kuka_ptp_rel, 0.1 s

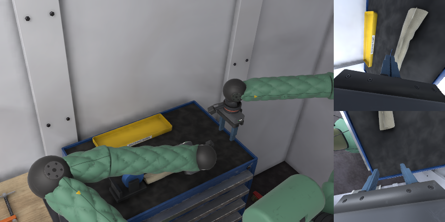R joints 144 52 -124 122 -58 84 149, 591 -237 119, 0 0 -100, 100 1 0, 60. L joints 123 31 -101 136 -112 87 18, 592 0 87, 73 0 -68, -68 -1 -73, 1. Torso joints 497. Base. Camera -258 606 1148, 66 -42 -62, -51 -86 4

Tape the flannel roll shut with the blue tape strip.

R: GRIP(59.0)
L: PTP_REL {A1 -0.30, A2 -0.09, A3 -0.23, A4 0.25, A5 -0.38, A6 0.06, A7 0.21}
L: GRIP(0.0)
